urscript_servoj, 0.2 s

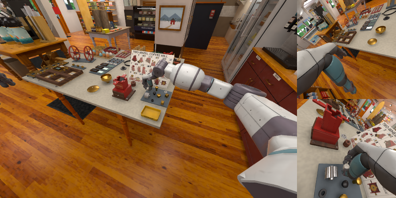R joints 84 51 -61 94 55 -60 22, 835 -281 73, 1 -4 -100, 95 30 0, 17, tips 22 39 153, 34 76 154, 9 76 154. L joints 91 67 -44 111 61 -89 44, 718 411 335, 1 0 -100, -98 -18 -1, 119, tips 22 14 151, 34 -130 154, 9 -130 154. Torso joints 453. Base. Head -22 44. Camera 206 -31 594, 67 -27 -69, -37 -93 0
servoj([1.4577, 0.8879, -1.0602, 1.6328, 0.9531, -1.0506, 0.3897]) # right
rq_move(219) # right
set_thumb([0.022, 0.039, 0.153]) # right
set_index([0.034, 0.076, 0.154]) # right
set_middle([0.009, 0.076, 0.154]) # right
servoj([1.5916, 1.1705, -0.7677, 1.9423, 1.0699, -1.5541, 0.7747]) # left
rq_move(0) # left
set_thumb([0.022, 0.014, 0.151]) # left
set_index([0.034, -0.130, 0.154]) # left
set_middle([0.009, -0.130, 0.154]) # left
set_torso([0.453])
set_base([0.000, 0.000, 0.0000])
set_head([-0.3824, 0.7668])

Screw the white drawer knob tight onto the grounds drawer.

servoj([1.5280, 0.8716, -1.1289, 1.7805, 0.7983, -1.1975, 0.3705]) # right
rq_move(251) # right
set_thumb([0.022, 0.054, 0.149]) # right
set_index([0.033, 0.069, 0.152]) # right
set_middle([0.009, 0.068, 0.151]) # right
servoj([1.5888, 1.1719, -0.7682, 1.9416, 1.0699, -1.5510, 0.7743]) # left
set_thumb([0.022, 0.013, 0.152]) # left
set_middle([0.009, -0.131, 0.154]) # left
